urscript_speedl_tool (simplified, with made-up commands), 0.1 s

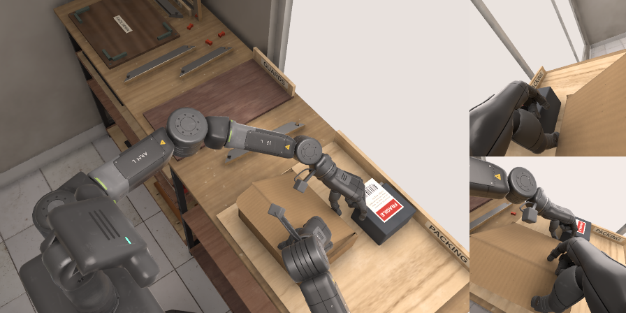R 141 973 426, -31 92 25, 77 9 64, 45, tips 15 5 125, 15 87 125, 7 43 74, -10 40 66, -21 40 59. L 303 1069 530, 22 94 -28, -88 31 36, 28, tips 14 -17 125, 15 -77 126, 6 -43 74, -10 -40 66, -21 -39 59. Base. Camera 1158, 0 83 55, 100 0 0

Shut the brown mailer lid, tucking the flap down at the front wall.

right: speedl(in_tool([-0.026, 0.053, 0.060, -0.52, -0.07, -0.07]), a=5)
right: rq_move(135)
right: set_thumb([0.000, 0.000, 0.000])
right: set_index([0.000, 0.000, 0.000])
right: set_middle([0.000, 0.000, 0.000])
right: set_ring([0.000, 0.000, 0.000])
right: set_little([0.000, 0.000, 0.000])
left: speedl(in_tool([0.000, 0.000, 0.000, 0.00, 0.00, 0.00]), a=5)
left: rq_move(178)
left: set_thumb([0.000, 0.000, 0.000])
left: set_index([0.000, 0.000, 0.000])
left: set_middle([0.000, 0.000, 0.000])
left: set_ring([0.000, 0.000, 0.000])
left: set_little([0.000, 0.000, 0.000])
set_base([0.000, 0.000, 0.00])
